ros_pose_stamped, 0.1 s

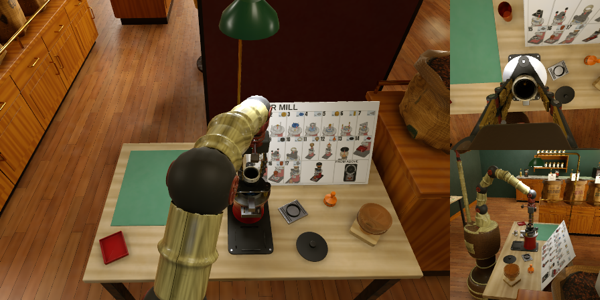R 167 -563 257, -1 0 -100, -84 -54 0, 58. Base. Camera -104 21 1084, 36 -56 -75, -85 -53 -1
pose: {position: {x: 0.1665, y: -0.5625, z: 0.2567}, orientation: {x: -0.877, y: 0.481, z: 0.004, w: 0.000}}
gripper: {position: 0.0577}
base: {forward: 0.0000, left: 0.0000, turn_left: 0.000}

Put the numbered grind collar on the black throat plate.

pose: {position: {x: 0.1660, y: -0.5625, z: 0.2514}, orientation: {x: -0.877, y: 0.481, z: 0.004, w: 0.000}}
gripper: {position: 0.0480}
base: {forward: -0.0001, left: 0.0000, turn_left: 0.000}
